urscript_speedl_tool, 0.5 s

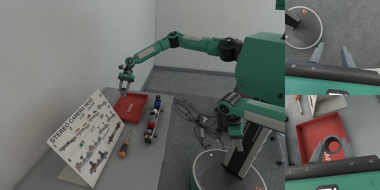R -143 595 999, -24 77 -60, -93 0 37, 44. L 419 559 479, 38 91 -17, -41 0 -91, 45. Base. Camera 744, 0 54 84, 100 1 0

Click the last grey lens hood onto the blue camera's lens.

speedl(in_tool([0.000, 0.001, 0.002, 0.00, 0.00, 0.00]), a=5) # right
rq_move(176) # right
speedl(in_tool([-0.001, 0.001, 0.000, 0.00, 0.00, 0.00]), a=5) # left
rq_move(151) # left
set_base([-0.053, 0.081, -0.070])
